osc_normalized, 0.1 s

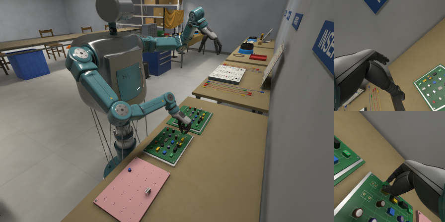R 484 7 62, 4 -1 -100, 100 -2 4, 1, tips 15 35 124, 16 57 125, 6 45 62. L 471 350 449, 0 0 -100, -100 0 0, 96, tips 15 12 123, 21 -106 124, 4 -106 125. Base. Camera 754 -714 682, -40 75 -53, 88 48 1

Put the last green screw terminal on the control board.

[0.007, 0.030, -0.051, 0.000, 0.000, 0.000, 0.99, 0.000, 0.000, 0.000, 0.000, 0.000, 0.000, 0.000, 0.000, 0.000, 0.000, 0.000, 0.000, 0.000, 0.000, 0.000, -1.00, 0.000, 0.000, 0.000, 0.000, 0.000, 0.000, 0.000, 0.000, 0.000, 0.000, 0.000, 0.000]
